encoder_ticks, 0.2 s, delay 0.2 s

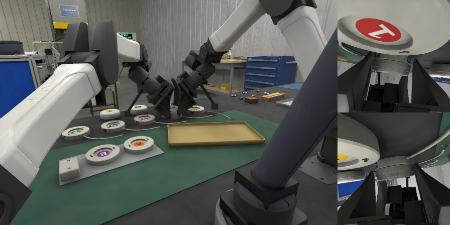R joints 9 30 97 27 44 -57, 494 -129 23, 18 76 -63, -97 22 0, 75. L joints 32 67 31 60 49 -58, 503 -80 11, -12 -71 -70, 99 -16 -1, 75. Camera -116 160 230, 88 -36 -31, -39 -92 -3
2155,2391,3153,2360,2548,1404,75,2416,2814,2396,2733,2602,1385,75

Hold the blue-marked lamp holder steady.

2155,2402,3135,2384,2542,1379,75,2422,2747,2529,2634,2616,1418,75
